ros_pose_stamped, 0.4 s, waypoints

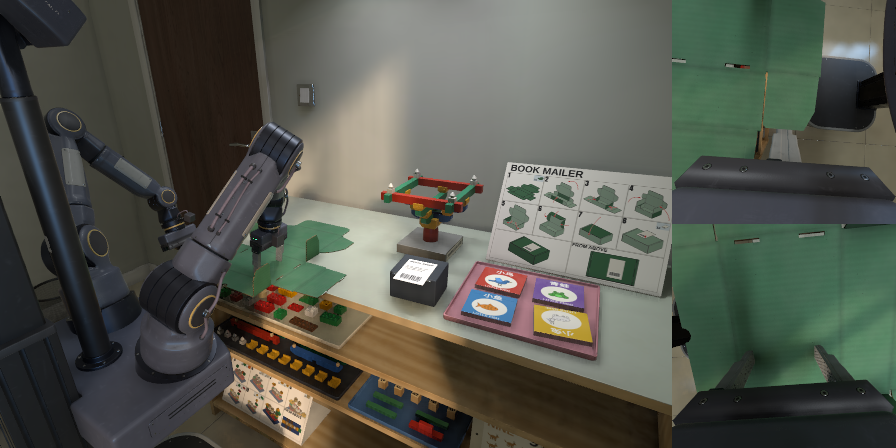R 467 -25 16, 0 17 -99, 100 1 0, 86. L 364 209 -6, 0 -37 -93, -100 -1 0, 0. Base. Camera -320 -838 579, 76 54 -37, 56 -82 -4
right_pose: {position: {x: 0.4670, y: -0.0249, z: 0.0163}, orientation: {x: -0.701, y: -0.708, z: -0.058, w: 0.059}}
right_gripper: {position: 0.0859}
left_pose: {position: {x: 0.3639, y: 0.2090, z: -0.0061}, orientation: {x: 0.697, y: -0.692, z: 0.134, w: 0.133}}
left_gripper: {position: 0.0000}
base: {forward: 0.0000, left: 0.0000, turn_left: 0.000}

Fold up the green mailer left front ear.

right_pose: {position: {x: 0.4667, y: -0.0237, z: 0.0095}, orientation: {x: -0.701, y: -0.708, z: -0.061, w: 0.062}}
right_gripper: {position: 0.0860}
left_pose: {position: {x: 0.3649, y: 0.1973, z: 0.0266}, orientation: {x: 0.696, y: -0.692, z: 0.136, w: 0.134}}
base: {forward: -0.0001, left: -0.0001, turn_left: 0.000}
